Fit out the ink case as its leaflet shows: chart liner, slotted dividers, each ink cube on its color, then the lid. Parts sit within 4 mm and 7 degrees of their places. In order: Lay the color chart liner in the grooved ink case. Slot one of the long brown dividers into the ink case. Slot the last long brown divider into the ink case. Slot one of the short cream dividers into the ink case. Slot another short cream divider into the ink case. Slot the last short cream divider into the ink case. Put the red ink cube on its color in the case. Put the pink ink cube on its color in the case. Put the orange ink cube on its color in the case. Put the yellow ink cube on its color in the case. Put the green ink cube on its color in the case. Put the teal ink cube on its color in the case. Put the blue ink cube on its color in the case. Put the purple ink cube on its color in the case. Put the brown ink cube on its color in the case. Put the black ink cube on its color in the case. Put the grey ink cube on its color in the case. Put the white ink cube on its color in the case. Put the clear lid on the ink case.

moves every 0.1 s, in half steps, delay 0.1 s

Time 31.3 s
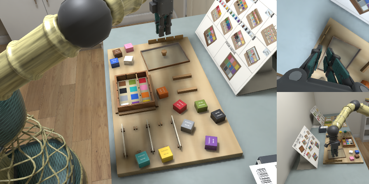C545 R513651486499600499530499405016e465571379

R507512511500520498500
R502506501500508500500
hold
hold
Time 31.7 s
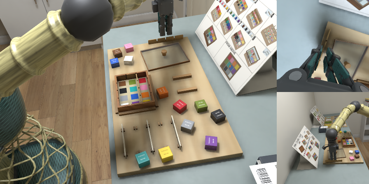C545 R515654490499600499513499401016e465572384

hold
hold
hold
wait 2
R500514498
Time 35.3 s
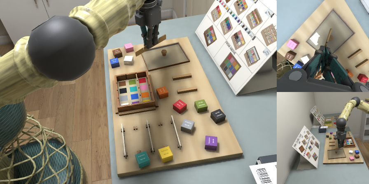C545 R498645456501600500566500425002e460566346

R453502406498450500500
R452504409498450500500
R454506408499450502500
R454512408499450502500
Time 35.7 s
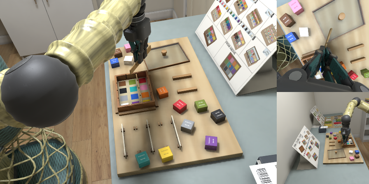C545 R487645436501600500589499455002e455570324

R454516410499450502500
R461518421498450500500e473544420
R468520436498452500500
R478522458499458502500
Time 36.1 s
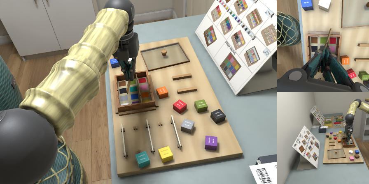C545 R478649418501600501600499491002e448578303

R486520477499468502500
R494512491498482500500
hold
R500500500
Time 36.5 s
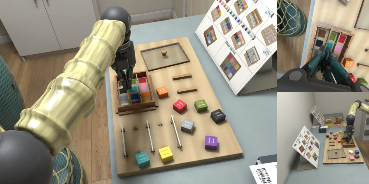C545 R476652413500600500599500510002e446583297

hold
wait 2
R498504500500496500500
R498508500500494500500
R498508500500496500500
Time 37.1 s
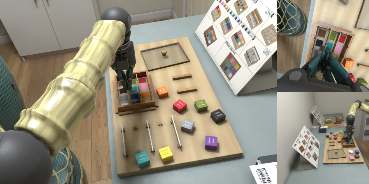C545 R476652413500600500599500512002e446583297

hold
R500502502
hold
R502500501
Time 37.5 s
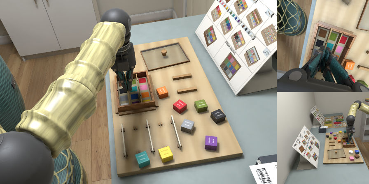C545 R476653413500600500599500513002e446584297

R502500500
hold
R498500500
hold
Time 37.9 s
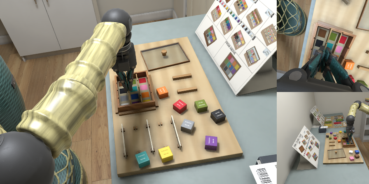C545 R476654413500600500599500513002e446584297

R498502500
R498504500
R498506500
hold
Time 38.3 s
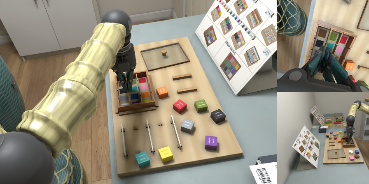C545 R476654413500600500599500513002e446584297

R500500502
hold
hold
R498506500
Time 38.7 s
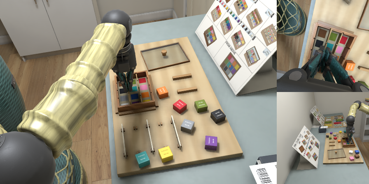C545 R476655413500600500599500513002e446584297

R498512500
R500516500
R500516500
R500516500
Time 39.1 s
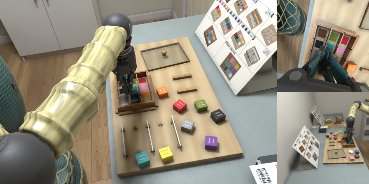C545 R476657413500600500599500513002e447585297

R500514502
R500508502
R498504500
hold
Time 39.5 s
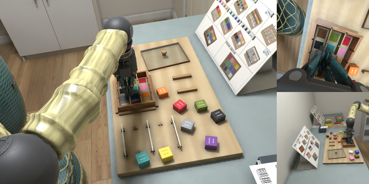C545 R476660413500600500599500513002e447586297

hold
hold
R500500500500500500510
R500500500500500500506
hold
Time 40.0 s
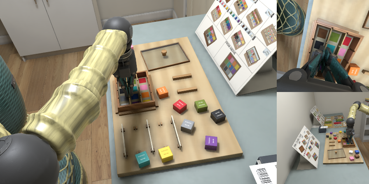C545 R476660413500600499599500513009e447586297

hold
hold
hold
R499492502
R499484502
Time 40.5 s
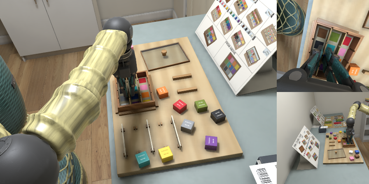C545 R476660412500600500599500513012e447586297

R500476500
R501468494500500500504
R499458467
R497452435
